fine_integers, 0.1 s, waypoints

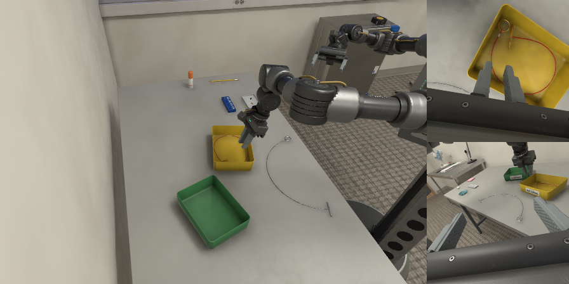R 468 -110 267, -9 98 -17, 99 8 -8, 110. L 593 382 117, 21 27 -94, 80 -60 0, 20. Camera 275 1121 867, 38 -62 -69, -83 -55 3
46772,-10976,26676,-13061,-13235,-10076,11000,59322,38152,11748,-26457,-13147,-4628,2024

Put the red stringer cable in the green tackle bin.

46767,-10962,26733,-13053,-13248,-10090,11000,58935,38759,9803,-25226,-16648,-2556,2024
